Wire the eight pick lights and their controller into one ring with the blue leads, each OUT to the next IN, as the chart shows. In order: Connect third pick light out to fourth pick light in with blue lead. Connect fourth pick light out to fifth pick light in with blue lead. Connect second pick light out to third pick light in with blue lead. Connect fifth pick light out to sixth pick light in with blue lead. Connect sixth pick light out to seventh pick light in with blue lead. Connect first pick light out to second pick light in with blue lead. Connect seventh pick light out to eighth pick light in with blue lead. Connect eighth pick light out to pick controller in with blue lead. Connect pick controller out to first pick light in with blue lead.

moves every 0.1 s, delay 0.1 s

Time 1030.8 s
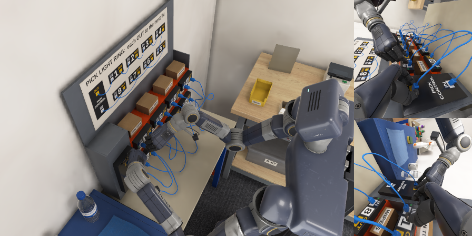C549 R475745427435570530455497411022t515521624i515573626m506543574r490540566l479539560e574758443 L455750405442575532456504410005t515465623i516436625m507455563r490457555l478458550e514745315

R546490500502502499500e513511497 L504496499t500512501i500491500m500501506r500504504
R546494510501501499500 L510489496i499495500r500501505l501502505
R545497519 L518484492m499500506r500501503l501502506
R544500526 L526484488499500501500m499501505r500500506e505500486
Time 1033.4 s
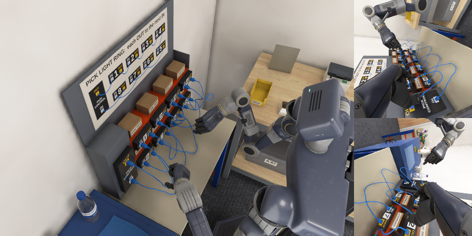C549 R528742449437571533453500412022t515521624i515573626m506543574r490540566l479539560e598772446 L497742384440574532454500411021t515478624i515428625m506457574r490460566l479460559e534757298

R478499525t500502500
R471498530
R467498533501501501500
R467499533
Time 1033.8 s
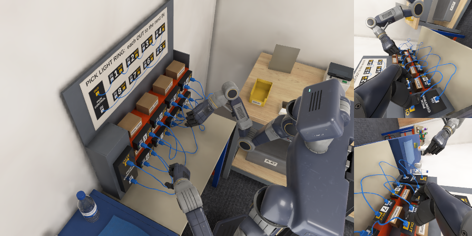C549 R517742461438571533453500412019t515523624i515571626m506543574r490540566l479539560e593768451 L497742384440574531454500411021t515478624i515428625m506457574r490460566l479460559e534757298

R467502531
R467504527
R473505519
R482505512
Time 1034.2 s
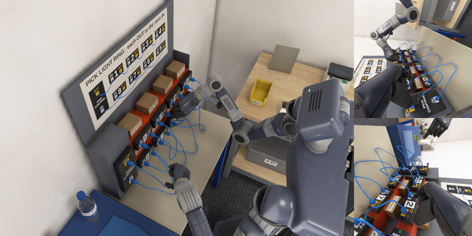C549 R502743474438571534453500412019t515523624i515571626m506543574r490540566l479539560e587762457 L497742384440574531454500411021t515478624i515428625m506457574r490460566l479460559e534757298

R492503505
hold
hold
R501499500
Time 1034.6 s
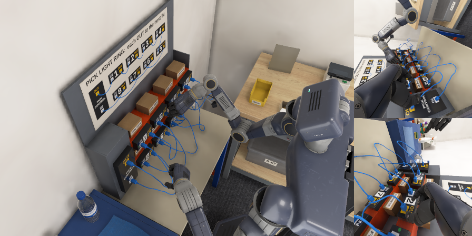C549 R498744476437570534453500412019t515523624i515571626m506543574r490540566l479539560e585761458 L497742384440574532454500411021t515478624i515428625m506457574r490460566l479460559e535757298

hold
R500500500i500497499
R498505501t501505499i501493498r500500499l500500499
R495510503t500502500i500498500r499500500l500501500
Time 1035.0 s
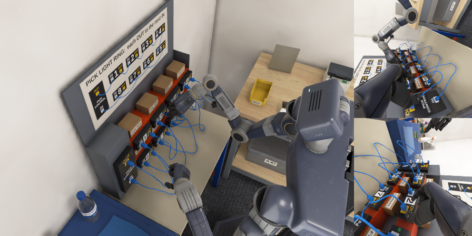C549 R498744476437570534453500412018t515523624i515570625m506543574r490540566l479539560e585761458 L497742384440574531454500411021t515478624i515428625m506457574r490460566l479460559e534757298

R493513504499501500500t500504499i500496499r500500499l500500499
R493512504t500508498i501492498m500500497r500500497l500501498
R494510504t500499500i500501500m500500501r501500500l500500501
R495508503m500500501r500500501l500500501
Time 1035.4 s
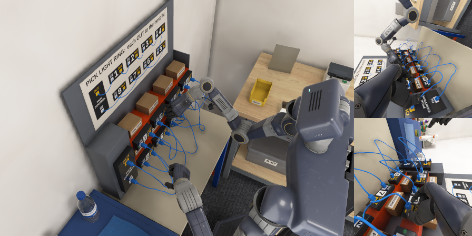C549 R494750478438571534452500412008t515530623i516562624m506543572r490540564l479539558e585761457 L497742384440574531454500411021t515478624i515428625m506457574r490460566l479460559e534757298

hold
R500501500
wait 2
Rt500504500i500497500
Ri500496500
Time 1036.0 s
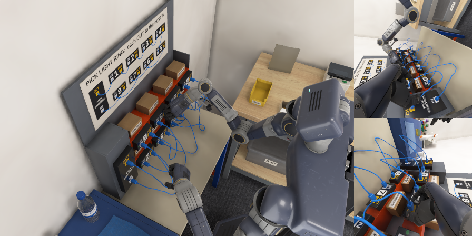C549 R493752478438571534452500412015t515525624i515568625m506543574r490540566l478539560e585761457 L497742384440574532454500411021t515478624i515428625m506457574r490460566l479460559e534757298

Rt500504500
R502499500t500504500i500496500
Ri500496500
Rt500503500i500496500
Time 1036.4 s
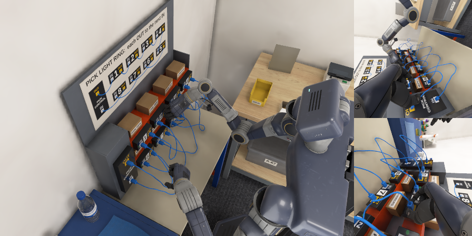C549 R493752478438571534452500412008t515530624i515563625m506543574r490540566l478539560e586761457 L497742384440574531454500411021t515478624i515428625m506457574r490460566l479460559e534757298

Rt499503500i500496500
Rt499504500i500496500
Rt500505499i501495499
Rt502517494i503482493m500500498r500500498l501500498
Rt504529487i506471486m500500497r500500497
Rt504532485i506469483m500500497l501500497
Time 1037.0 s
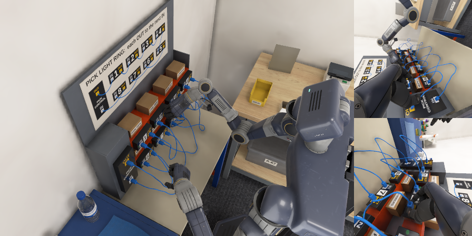C549 R493752478438571534452500412003t515533624i516560625m506543574r490540565l479539559e586761457 L497742384440574532454500411021t515478624i515428625m506457574r490460566l479460559e534757298

Rt504533484i507468483m500500497r500500497
Rm500500497r500500497l501500497
Rm500500497
Rm500500497r500500497l500500498
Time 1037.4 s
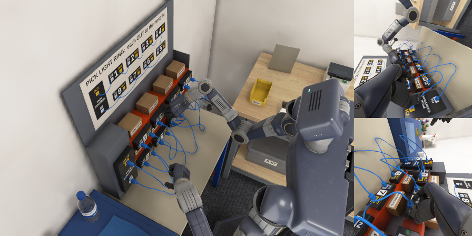C549 R493752478438571534452500412002t515535624i516559625m507544569r490540561l479539555e586761457 L497742384440574531454500411021t515478624i515428625m506457574r490460566l479460559e534757298

Rm500500497l500500498
R501499500500499500500
R501499500501497499500m500500497r500501498l500501498
R501499500503495498500
R501499501503495498500
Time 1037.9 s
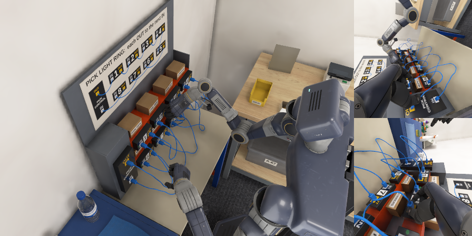C549 R493752478437571533454500411002t515535624i516559625m507544566r490540558l479540553e585761457 L497742384440574532454500411021t515478624i515428625m506457574r490460566l479460559e534757298

R500499501503494498500m500501498r500501499l500501499
R498498503504494498500
R496497506505494498500
R496498508t502532485r499501499l500501499
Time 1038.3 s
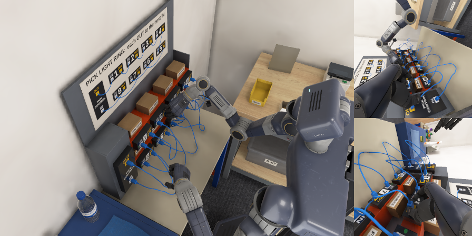C549 R493751479437571531462506408002t517535624i516559625m507545563r490541557l478541552e583758460 L497742384440574532454500411021t515478624i515428625m506457574r490460566l479460559e534757298

R495499508
R494498507501501500500
R493497506
R494498508t499530486r500501500
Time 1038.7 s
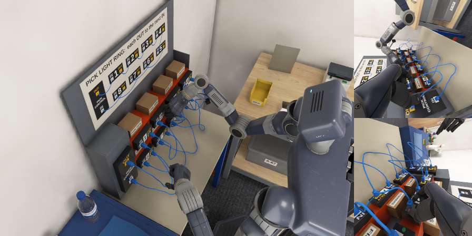C549 R492751479438572530466510407001t519536624i516560625m507545563r490542556l478542551e582756461 L498742383440574532454500411021t515478624i515428625m506457574r490460566l479460559e534757298

R495500509500501502500t500531485
R498500505499503503500
R501500501497506503500
R502501499495507503500
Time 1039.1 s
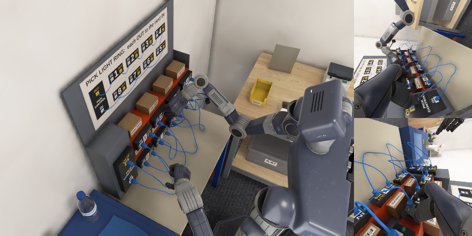C549 R492751479437572530465509407001t520536623i516560625m507545563r490543556l478542551e582756461 L498742383440574532454500411021t515478624i515428625m506457574r490460566l479460559e534757298

R504501497495506503500
R504500497497504502500
R503500498499502501500
hold
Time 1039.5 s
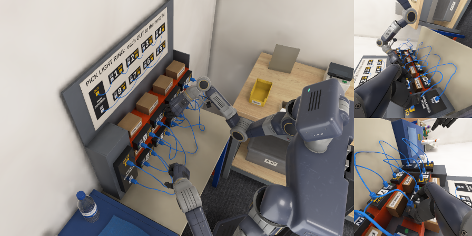C549 R493751479437571531457502410002t517536624i516560625m507545563r490543556l478542551e584760459 L497742384440574531454500411021t515478624i515428625m506457574r490460566l479460559e534757298

Rt504532484
Rt503524490i505475489
Rt501509497i502491497
Rt500499500i500501500
Rt500498500i500502500
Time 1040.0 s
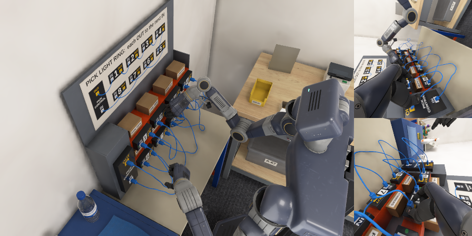C549 R493751479437571532457502410003t517534624i516560625m507545563r490543556l478542551e585760458 L497742384440574531454500411021t515478624i515428625m506457574r490460566l479460559e535757298

Rt500497500i499503500
Rt500497500i499504500
Rt500488500i500510500m500498503r500498504l500498504
Rt499490500m500497505r500499504l500499503
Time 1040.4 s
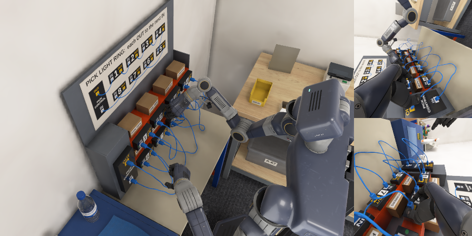C549 R493751478437571531457501410009t516531624i515565626m507545563r490543556l478542551e585760458 L497742384440574532454500411021t515478624i515428625m506457574r490460566l479460559e535757298

Ri500506500m500500506r500498507l501498506
Rm500500506l501500503
Rm499501506r500500503l500500503
Rr500500502l500500502
